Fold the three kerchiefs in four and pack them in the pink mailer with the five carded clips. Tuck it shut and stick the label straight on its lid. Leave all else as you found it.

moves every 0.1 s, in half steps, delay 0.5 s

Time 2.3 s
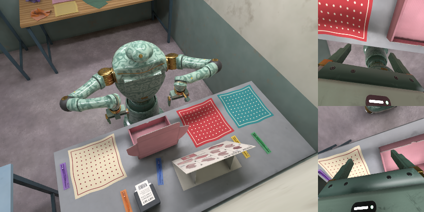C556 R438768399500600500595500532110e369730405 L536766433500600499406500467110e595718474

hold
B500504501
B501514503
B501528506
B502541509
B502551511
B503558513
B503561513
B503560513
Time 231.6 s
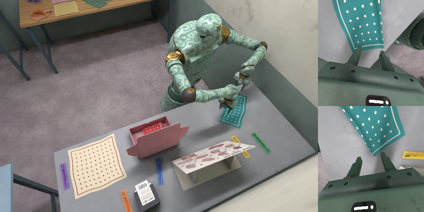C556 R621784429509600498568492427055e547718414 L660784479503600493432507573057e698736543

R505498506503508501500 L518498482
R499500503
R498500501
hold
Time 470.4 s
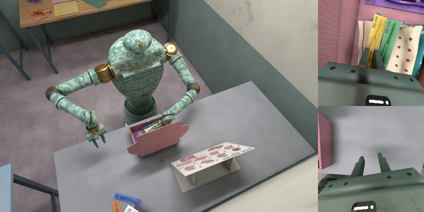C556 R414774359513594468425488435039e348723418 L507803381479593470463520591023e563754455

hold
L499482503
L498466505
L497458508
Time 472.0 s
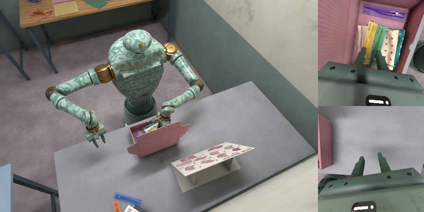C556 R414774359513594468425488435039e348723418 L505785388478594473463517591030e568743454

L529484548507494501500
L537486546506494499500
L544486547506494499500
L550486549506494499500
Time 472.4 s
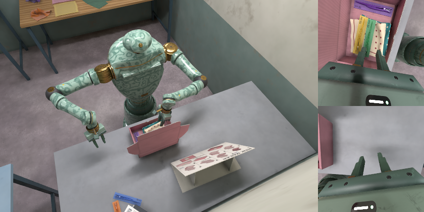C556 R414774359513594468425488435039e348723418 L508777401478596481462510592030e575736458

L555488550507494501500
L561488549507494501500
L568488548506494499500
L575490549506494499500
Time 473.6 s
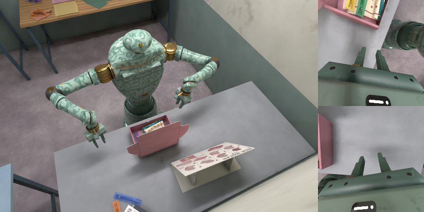C556 R414774359513594468425488435039e348723418 L541769430480597489451499587030e597728491

hold
hold
hold
L500500500 B501499501
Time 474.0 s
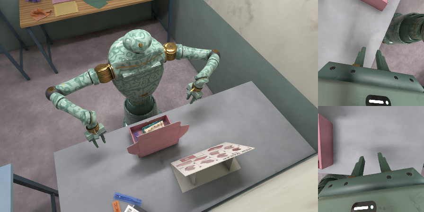C556 R414774360513594468425488435039e348723418 L559769439480598492447496585030e600727508

B506496503
B512491506
B518487509
B522484511
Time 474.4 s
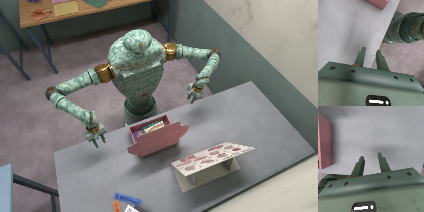C556 R414774359513594468425488435039e348723418 L559769439481598492447496585030e600726507

B524482512
B524482512
B522483512
B519486510
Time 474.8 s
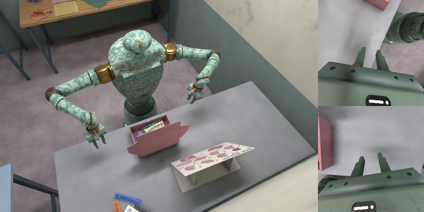C556 R414773357513594468426488434039e348723414 L559769437481598492447497584030e599726506

L501500502 B514490507
hold
hold
hold
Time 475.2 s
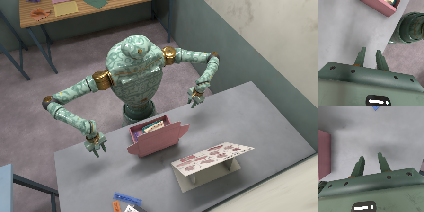C556 R417774343514594469428488432039e349723399 L559769429481598491444496583030e597727499

hold
hold
hold
hold
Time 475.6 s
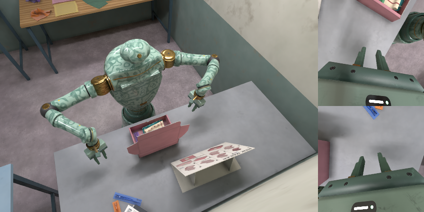C556 R420774335515594469429488430039e350723389 L560769423481598491442496581030e596727495

R515508477501492497500
R532520449503482496500
R542526438503478496500
R540524439503478496500
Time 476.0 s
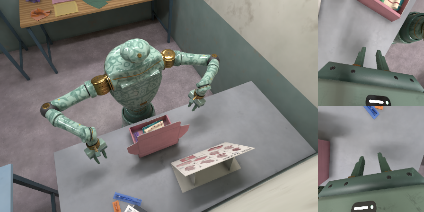C556 R420774335515594469429488430039e350723389 L560769424481598491442496581030e596727495

R539522440502478495500
R540522439502478495500
R540524439502480495500
R540522439503480496500
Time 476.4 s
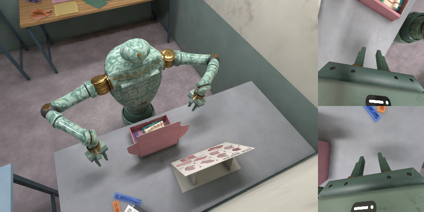C556 R424776329519594472435490425039e355721383 L560769424481598491442496581030e596727495

R539522440503478496500e560500460
R539522440502478495500e567502459
R539524440502478495500
R540524439502478495500
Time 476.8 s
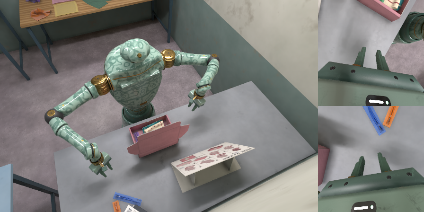C556 R430781317525594476445493416039e363720376 L559769424481598491442497581030e596727495

R540522439502480495500
R537522445503480496500
R525514465501488497500
hold
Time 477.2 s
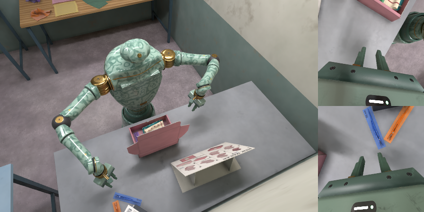C556 R438786305530594483458497409039e376721367 L560769424481598491442496581030e596727495

hold
hold
R511518494500500500497
R522534491500500500496
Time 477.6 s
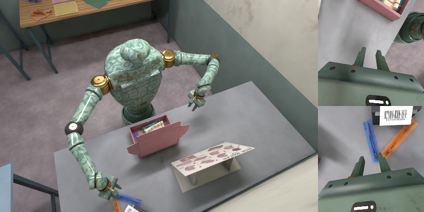C556 R446790292535593490472500404039e394725360 L560769424481598491442496581030e596727495

R527542491
R522538491500500500497
R517534494
R513532495
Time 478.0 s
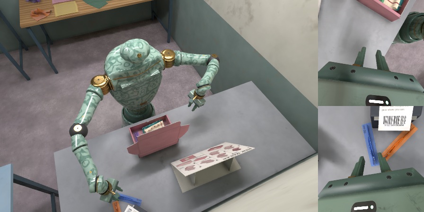C556 R447791290536593490474500403039e398727359 L559769424481598491442496581030e596727495

R510528497
R506526499
R504522500
R503520501
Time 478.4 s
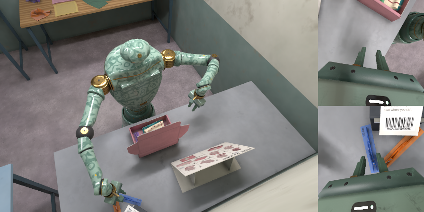C556 R451799288536593491474500403032e405731358 L560769424481598491442496581030e596727495

R502512499
hold
hold
hold
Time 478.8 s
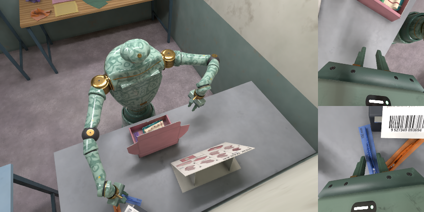C556 R454805287536593491474500403032e411736358 L560769424481598491442496581030e596727495

R500504500500500500497
hold
R500506500500500500497
hold
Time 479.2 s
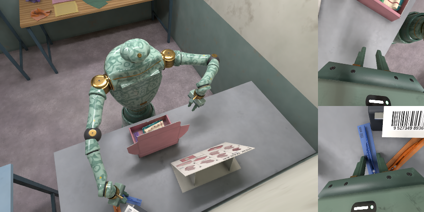C556 R454807287536593490474500403032e412737359 L560769424481598491442496582030e596727495

R501504502500500500497
hold
R501504502502500499497
hold
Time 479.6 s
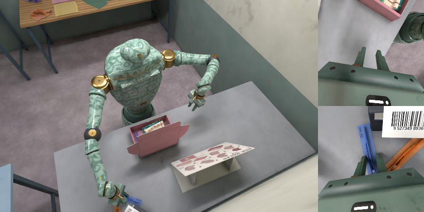C556 R454807287536593490474500403026e412737359 L560769424481598491442496581030e596727495

R500504500500500500497
hold
R498504501500500500497
hold
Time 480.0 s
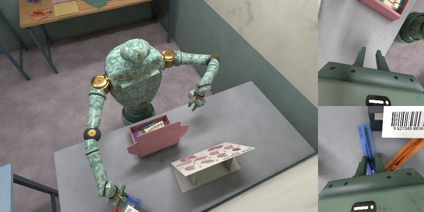C556 R454807287536593490474500403020e412737359 L560769424481598491442496581030e596727495

R500506500500500500497
hold
R500506500500500500497
R500506500501500502497
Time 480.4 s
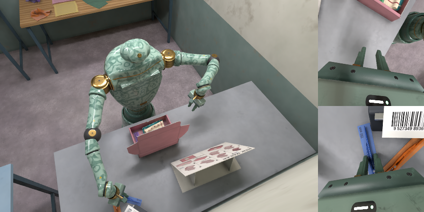C556 R454807287536593490474500403015e412737359 L560769424481598491442496581030e596727495

R500506500501500502497
R499504498500500500497
R499504498500500500497
R499504498500500500497
R499504498500500500497
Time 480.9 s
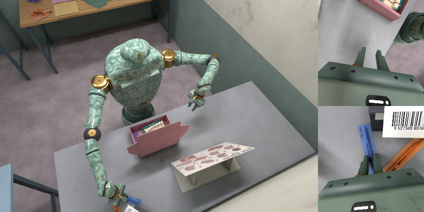C556 R454807287537593490474500403014e412737359 L560769424481598491442496581030e596727495

R499504498500502500497
R499504498500502500497
hold
R497502499
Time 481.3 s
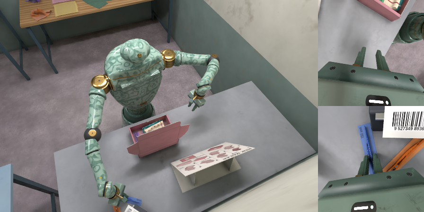C556 R454807287536593491475500403014e413737359 L560769424481598491442496581030e596727495

R497498499
R496492500
R494486501500500500497
R491480500
R489478501
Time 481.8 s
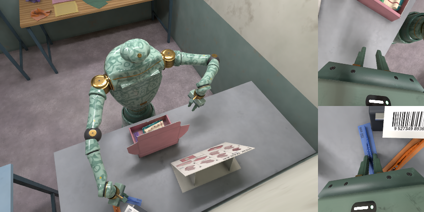C556 R454807287536593491475500403014e413737359 L560769424481598491442496581030e596727495

R486476503498502501497
R478474505498502501497
R469468505500500500497
R462464509
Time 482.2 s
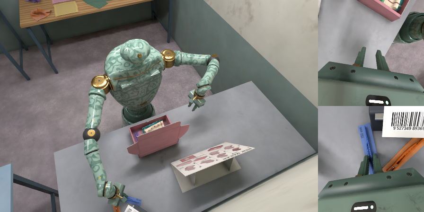C556 R453805288536593491475500403014e410736358 L560769424481598491442496581030e596727495

R455462510
R452458511500500500497
R463466510500500500497
R481484507500500500497
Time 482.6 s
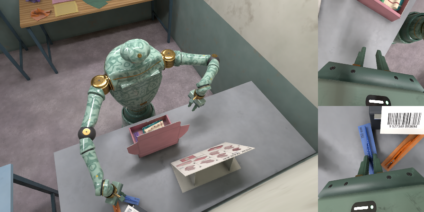C556 R450800289536593490475500403014e403732359 L560769424481598491442496581030e596727495

R496496502500500500497
R500500500500500500497
R500500500500500500497
R478496509500502500497
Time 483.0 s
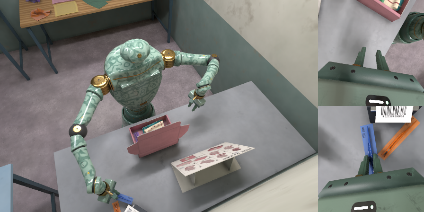C556 R442793290536593490475500403013e394728360 L560769424481598491442496581030e596727495

R441490521500504500497
R413486532500506500497
R407486539502506499497
R419486544502506499497
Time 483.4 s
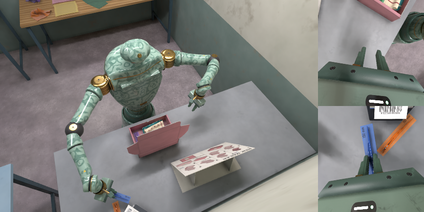C556 R439791291536593490475500403013e391726361 L560769424481598491442496581030e596727495

R426486545500506500497
R434486547500506500497
R441486551500506500497
R449486553500506500497
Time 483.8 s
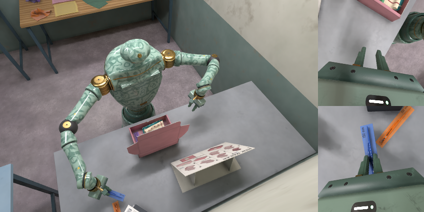C556 R429789295536593489472499404013e380725365 L560769424481598491442496582030e596727495

R457486556503506501497
R465486559503502501497
R474486563500494500500
R483486572500486500500
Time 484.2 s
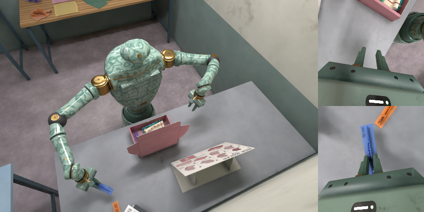C556 R412786306536593487467499406013e361724378 L560769424481598491442496581030e596727495

R490486582502480499497
R498486589503476501497
R507486593503474501497
R517486595502474499497e474510550
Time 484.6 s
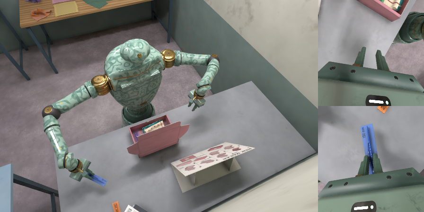C556 R404784318535593486465500406013e350724390 L560769424481598491442496581030e596727495

R524486595502474499497e478514545
R531488590502472499497
R534490584500472500497
R538494570500474500497
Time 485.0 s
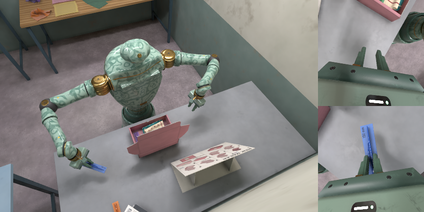C556 R403781335536593491478499402013e343725401 L560769424481598491442496581030e596727495

R545496556503476501497
R552498545503478501497
R559500540502482499497
R565500539502486499497
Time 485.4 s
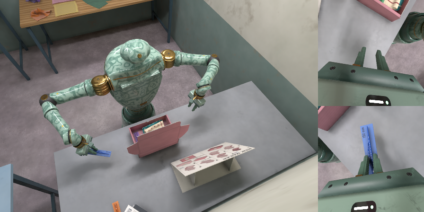C556 R408778354538593498497499400013e340727409 L560769424481598491442496581030e596727495

R571500538502486499497
R576500538500486500497
R580500537499486498497
R583500538501486497497
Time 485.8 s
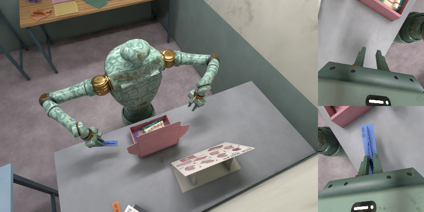C556 R416777364537593504512500401013e341726407 L560769424481598491442496581030e596727495

R582500537501486497497e558484425
R581500535500486500500
R577498532500486500497
R572500530499488498500
